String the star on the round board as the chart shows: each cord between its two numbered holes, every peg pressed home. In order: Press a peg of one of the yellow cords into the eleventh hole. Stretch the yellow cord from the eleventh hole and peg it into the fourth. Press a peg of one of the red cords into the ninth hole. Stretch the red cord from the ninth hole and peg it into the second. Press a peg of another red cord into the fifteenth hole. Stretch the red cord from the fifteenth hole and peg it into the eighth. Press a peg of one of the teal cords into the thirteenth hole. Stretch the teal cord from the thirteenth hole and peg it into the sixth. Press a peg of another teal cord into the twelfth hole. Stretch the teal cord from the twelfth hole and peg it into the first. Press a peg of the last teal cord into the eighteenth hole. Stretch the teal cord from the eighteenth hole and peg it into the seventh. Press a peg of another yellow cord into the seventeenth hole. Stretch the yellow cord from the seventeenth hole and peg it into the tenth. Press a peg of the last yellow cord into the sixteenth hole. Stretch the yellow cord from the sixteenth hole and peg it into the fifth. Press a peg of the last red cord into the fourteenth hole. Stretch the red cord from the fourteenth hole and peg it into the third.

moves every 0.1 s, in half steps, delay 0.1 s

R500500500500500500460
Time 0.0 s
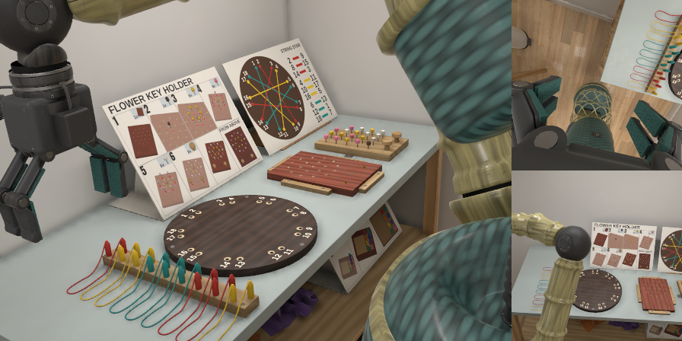C523 R440576400500600500557500582112e544504459

R503504507500496500460
R508510517500490500460
R515516532500482500460
R520522545500474500460
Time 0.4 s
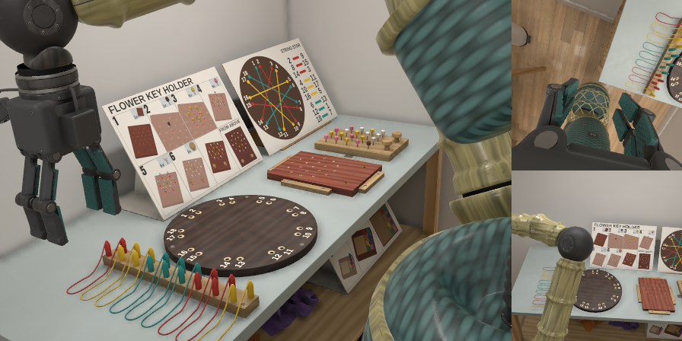C523 R442578404499600500551500586054e546506463

R525528553500468500468e519532561
R527530557500466500500e523538566
R530530559500466500500e527540564
R530530559501466498500e529540561
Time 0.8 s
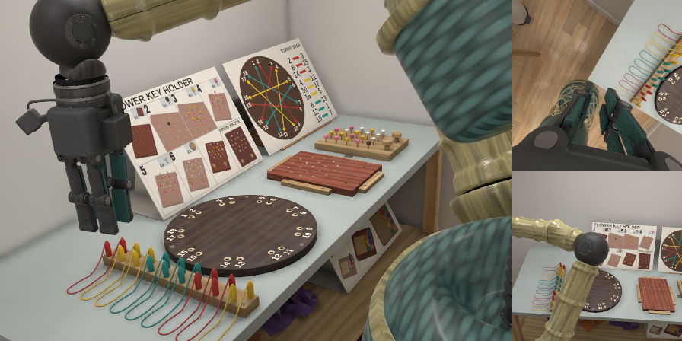C523 R447584414499600500531501595022e549511473

R530530559501466498500e528540558
R528530558500466500500e530540556
R530530556500466500500e531542555
R531532557501466498500e533544551
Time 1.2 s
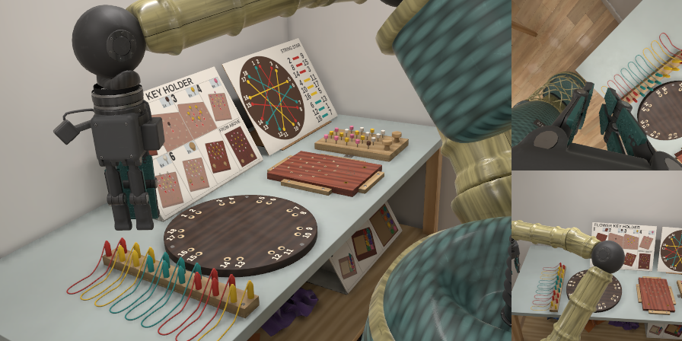C523 R453590427499600499505501600022e556521487

R531532557501466498500e534546550
R531532557500464500500e536546546
R530536556500464500500e535546545
R531540555501466498500e533550544
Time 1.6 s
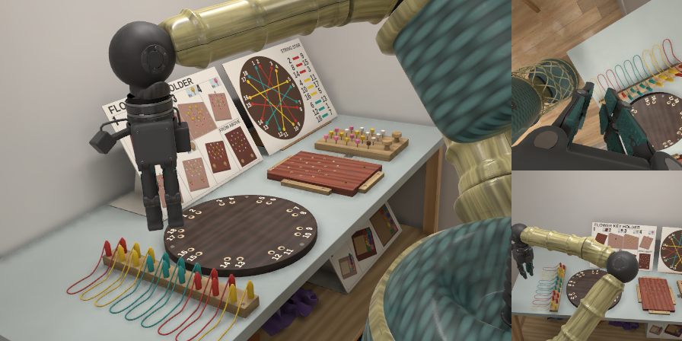C523 R461599441499600499475500597022e566533501

R529542553501466498500
R529544551500466500500
R528548548500466500500
R527554542501466498500e528552533
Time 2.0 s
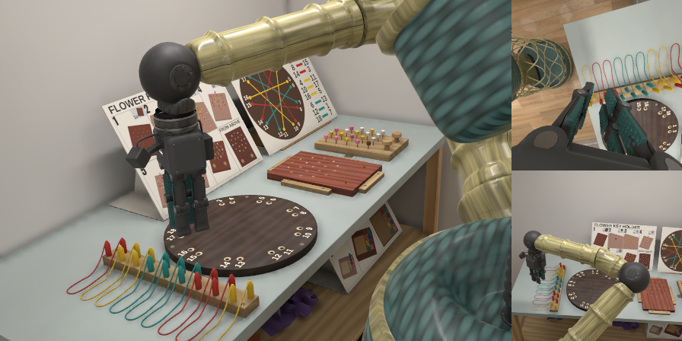C523 R467608453500600499451501587022e574544509

R521556533503468499500e521548529
R516556523502470501500e513540523
R509544511500476500500e506528516
R505532503500486500500
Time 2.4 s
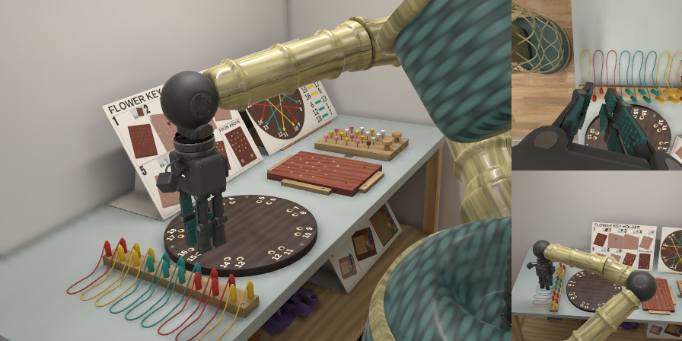C523 R471619458500600500434500575022e577552514

R501518498500492500500
R501508498
hold
hold
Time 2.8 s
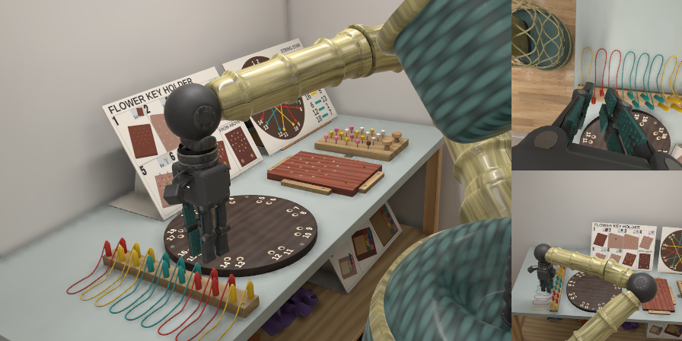C523 R471623459500600500430500571022e577555515

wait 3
R504516498
R509536494
R516554491
R518564491e499526512
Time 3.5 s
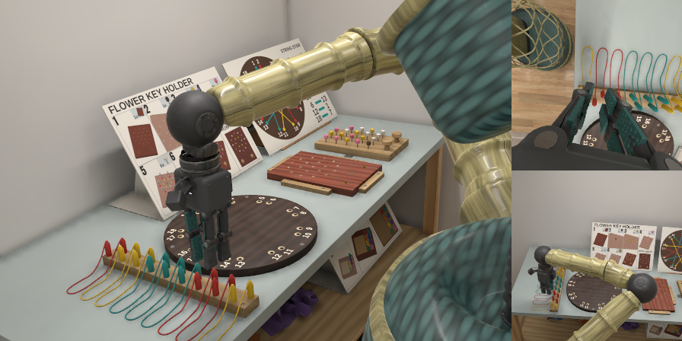C523 R473628458500600500430500571022e577557516

R516566491e494530513
R512562493e493524510
R506544494e494514506
R502528497e495510504
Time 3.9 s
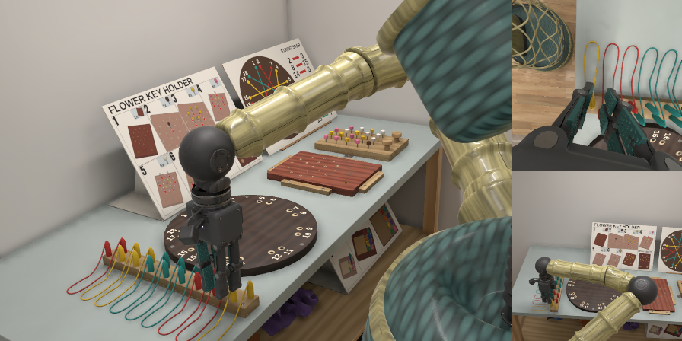C523 R476641456500600500430500571022e577561518

R500516500e498508503
R500510500
hold
hold
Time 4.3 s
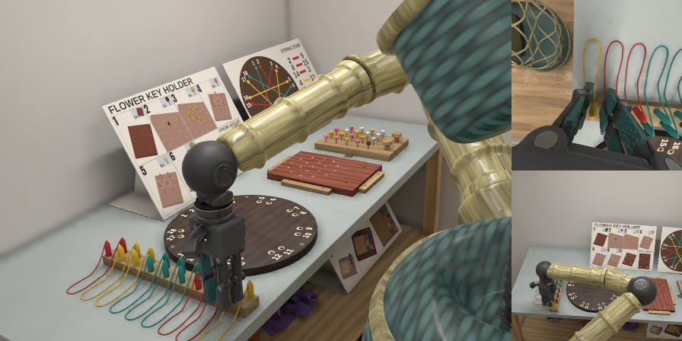C523 R476645456500600500430500571022e576563519

R500498500501500498478
R500500500
hold
hold
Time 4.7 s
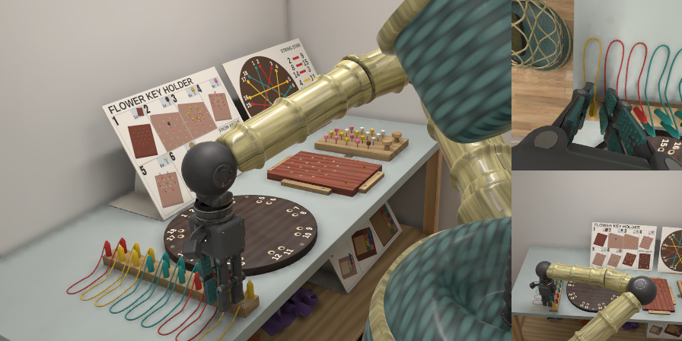C523 R476645456501600500430500571022e575562519

hold
hold
hold
hold
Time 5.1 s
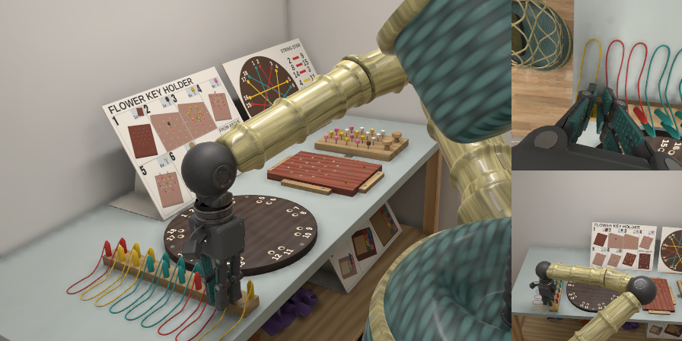C523 R476645456501600500430500571011e575562519

hold
hold
hold
R500484500
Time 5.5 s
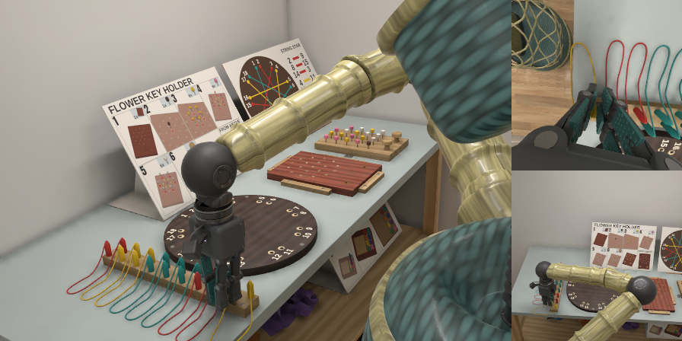C523 R476645456500600500430500571011e575562519

R500468500
R499448497
R502436501e519482493
R512432522e537496499
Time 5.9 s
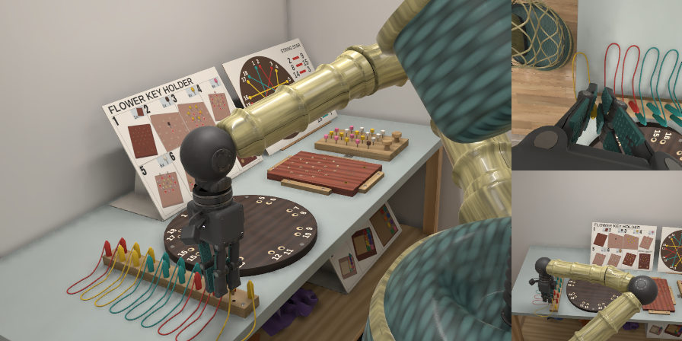C523 R476637456500600500430500571011e577560518

R524440547
R536466568
R542492577
R545508583e576550513
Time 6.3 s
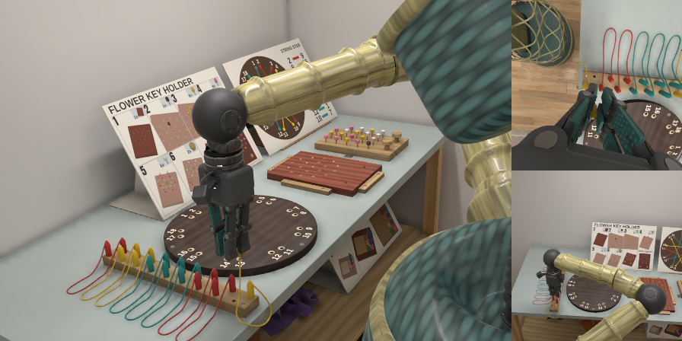C523 R482627468500600500430500571011e589561518

R544514585e571556512
R545518584
R544516581
R542512574
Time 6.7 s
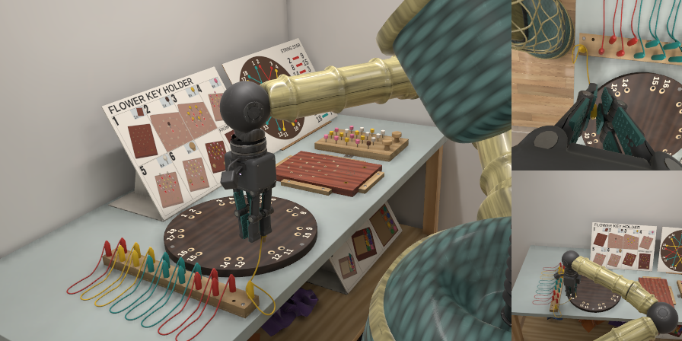C523 R493630488500600500430500571011e609575520

R534512564
R525510546
R514506529
R505502513
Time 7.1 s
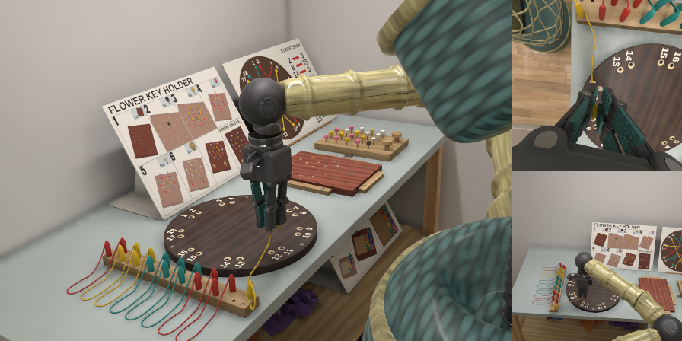C523 R499632499500600500430500571011e617581520

R502500504
R500500500
hold
hold
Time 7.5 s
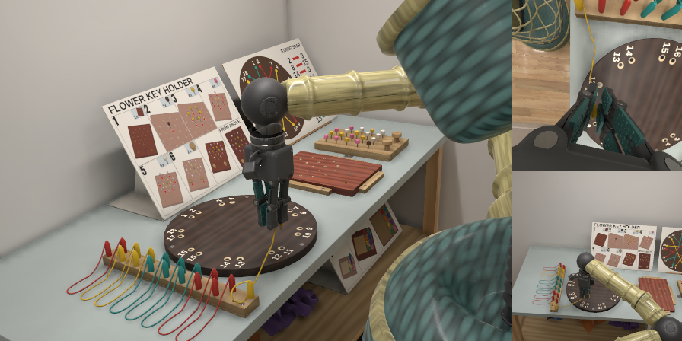C523 R499632500500600500430500571011e617581519

hold
hold
hold
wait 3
R498514496
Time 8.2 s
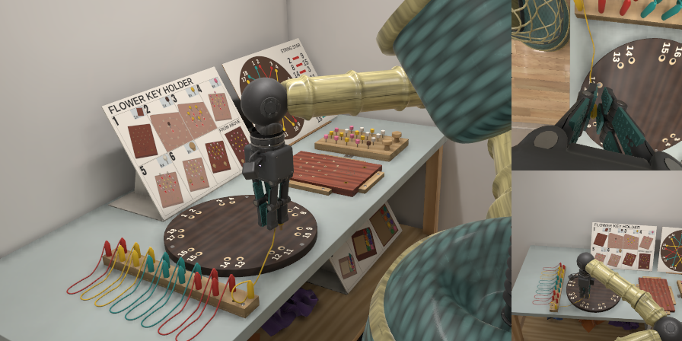C523 R499632500500600500430500571011e617581520

R498530496e499514504
R498538499e501520506
R500536500499500502500
R501530498
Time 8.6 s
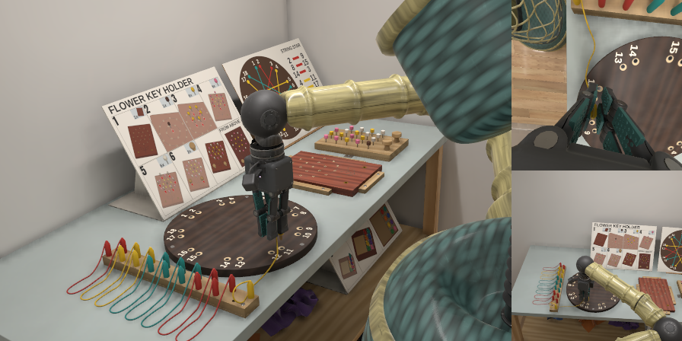C523 R498638499500600500430500571011e617583520

R499524497
R498520499
R500518500
R500518500
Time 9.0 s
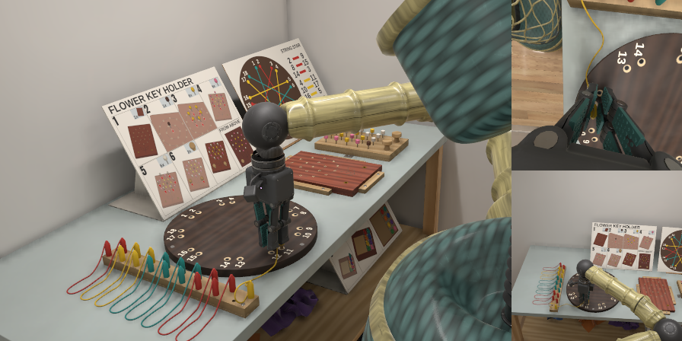C523 R498644499500600500430500571011e617585521

R500522500
R500520500
R500520500
hold
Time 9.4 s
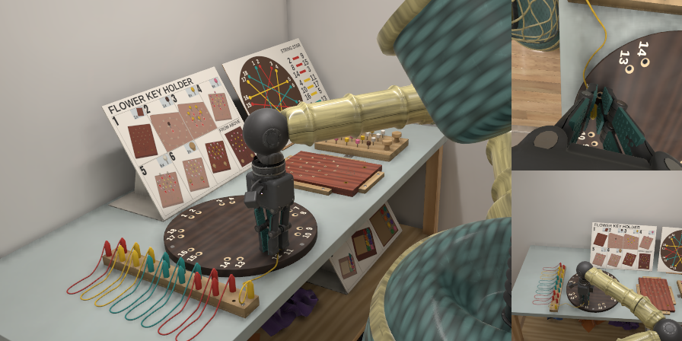C523 R499646499500600500430500571011e617585521

hold
R500506500
R500500500
R500498500
hold
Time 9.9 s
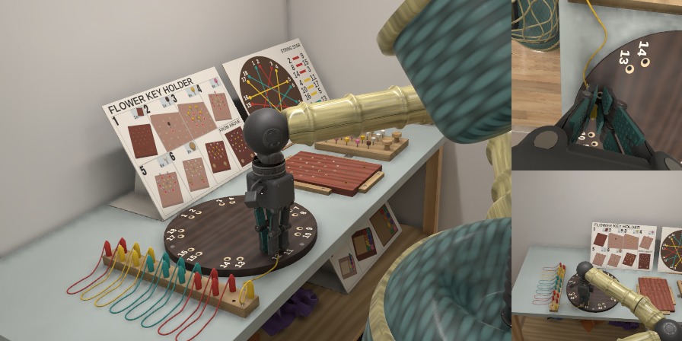C523 R499646499500600500430500571011e617586521

hold
R498498499501500498512
hold
hold
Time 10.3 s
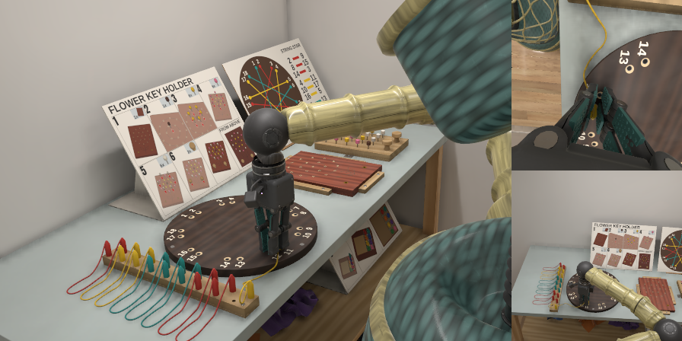C523 R498646499500600500430500571022e617585521

hold
R500486500
R500464500
R496442485
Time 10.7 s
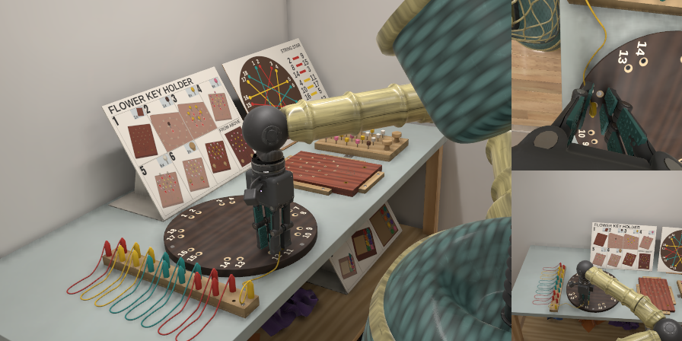C523 R498642500500600500430500571023e617584520

R487432462
R475448437e464460500
R466478414e447462503
R462502402
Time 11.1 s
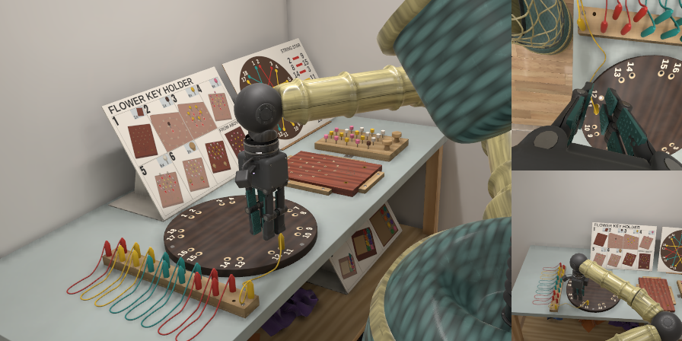C523 R494632487500600501430500571023e609576520

R460510398
R461510401499500502500
R466512407e429464498
R474510427e441476499
